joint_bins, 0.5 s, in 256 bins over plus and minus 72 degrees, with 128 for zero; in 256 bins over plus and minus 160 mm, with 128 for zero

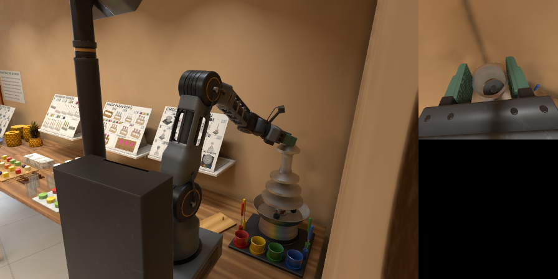R joints 10 12 110 -92 46 -64, 546 -223 452, 47 -82 -34, -87 -50 0, 50. Torso joints 580. Base. Camera -481 -359 727, 86 42 -28, 44 -90 4

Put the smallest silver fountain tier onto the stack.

128 129 129 126 128 131 110 128 128 128 128
